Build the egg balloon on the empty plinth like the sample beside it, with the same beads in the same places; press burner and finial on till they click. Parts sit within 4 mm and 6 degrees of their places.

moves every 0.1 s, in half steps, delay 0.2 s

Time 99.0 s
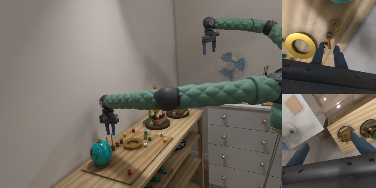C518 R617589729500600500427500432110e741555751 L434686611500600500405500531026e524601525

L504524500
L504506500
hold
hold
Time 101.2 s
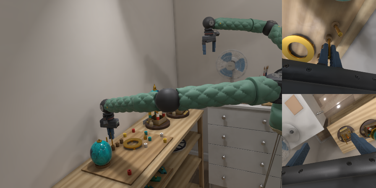C518 R617589729500600500427500432110e741555751 L435686611500600500405500531007e524601524

L563450522
L584452531
L598456540
L601458547e501482502
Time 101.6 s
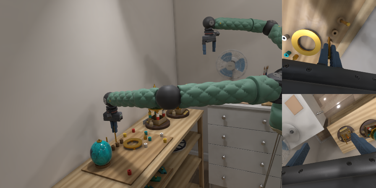C518 R617589729500600500427500432110e741554751 L445678615499600500405500531007e525597518

L602460551
L602460555
L603466557
L598468557e495484532
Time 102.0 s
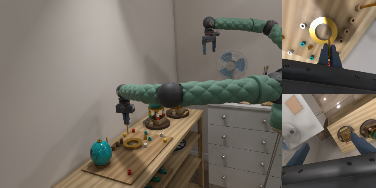C518 R617589729500600500427500432110e741554751 L465670625499600500405500531007e526593515

L599470562e494480542
L596472566e493482550
L595476568
L594478571
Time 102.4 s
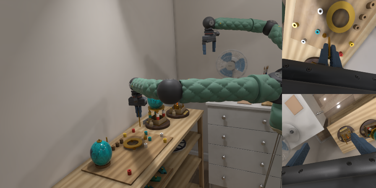C518 R617589729500600500427500432110e741554751 L487664639500600500405500531007e526589519

L593480572e492486571
L591482577
L589484578
L585488579e495494590
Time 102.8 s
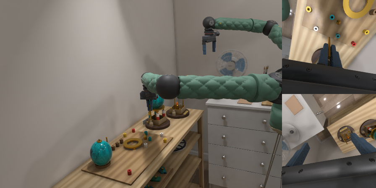C518 R617589729500600500427500432110e741554751 L505661655500600500405500531007e525586529

L583490580e498490595
L582492585e501490596
L580496586e503496604
L576498588e506498606
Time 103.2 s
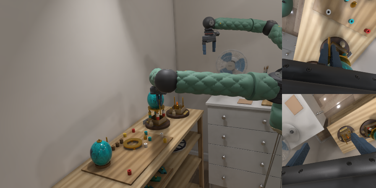C518 R617589729500600500427500432110e740554751 L520660670500600500405500531007e525583544

L576500591e510500609
L572502593e514506611
L570506596e518510614
L567512596e522514618
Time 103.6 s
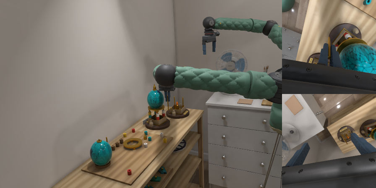C518 R617589729500600500427500432110e740554751 L534661688500600499405500531007e526581563

L562514596e527516618
L558516596e531522618
L553522596502498499500e536528617
L549530596e540534617
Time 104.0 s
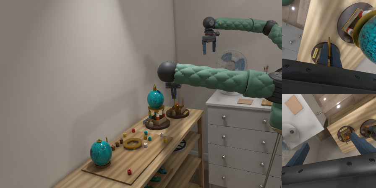C518 R617589729500600500427500432110e740554751 L548665711500600499405500531007e531582585

L545534597e545538617
L533536580
L522538556
L509528529
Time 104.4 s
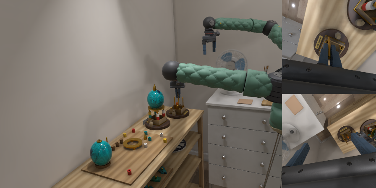C518 R618589730500600500427500432110e741554751 L557673730501600499405501530007e539587605

L502512508
hold
hold
hold
